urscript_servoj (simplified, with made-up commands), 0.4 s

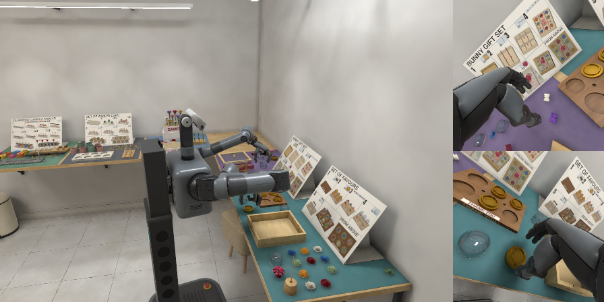R joints 90 40 -93 142 56 -104 142, 378 4 58, 1 -2 -100, 94 -35 1, 68, tips 17 4 123, 27 89 125, 6 89 125, -13 40 66. L joints 30 62 -10 112 63 -81 18, 601 305 156, 0 0 -100, -95 30 0, 62, tips 17 -7 124, 27 -86 125, 6 -86 125, -13 -40 66. Torso joints 568. Base. Camera -200 -1238 871, 32 88 -35, 94 -34 -1
right: servoj([1.5648, 0.7024, -1.6301, 2.4850, 0.9724, -1.8097, 2.4699])
right: rq_move(75)
right: set_thumb([0.017, 0.004, 0.123])
right: set_index([0.027, 0.089, 0.125])
right: set_middle([0.006, 0.089, 0.125])
right: set_ring([-0.013, 0.040, 0.066])
left: servoj([0.5221, 1.0795, -0.1778, 1.9526, 1.1063, -1.4175, 0.3070])
left: rq_move(90)
left: set_thumb([0.017, -0.007, 0.124])
left: set_index([0.027, -0.086, 0.125])
left: set_middle([0.006, -0.086, 0.125])
left: set_ring([-0.013, -0.040, 0.066])
set_torso([0.568])
set_base([0.000, 0.000, 0.0000])

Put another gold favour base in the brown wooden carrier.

right: servoj([1.5510, 0.6877, -1.6474, 2.4755, 0.9511, -1.8010, 2.4808])
right: rq_move(74)
left: rq_move(89)
left: set_index([0.028, -0.087, 0.125])
left: set_middle([0.006, -0.087, 0.125])
